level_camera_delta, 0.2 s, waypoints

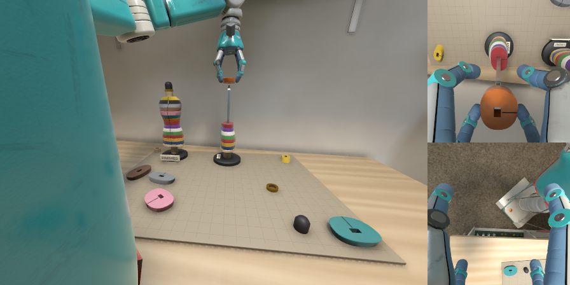R 319 -178 -143, -12 94 -33, -63 19 75, 126, tips 0 -73 123, 72 0 123, 0 72 123, -72 0 123. L 52 -55 528, 1 100 0, -77 1 -64, 63, tips 0 37 123, 37 0 123, 0 -39 123, -39 0 123. Base. Head 56 18. Camera 261, 0 31 95, 100 0 0

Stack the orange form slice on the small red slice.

R500500500r500500500 L500503488500500498485t500500500i500500500m500512498r511500498 B500500500 E499500
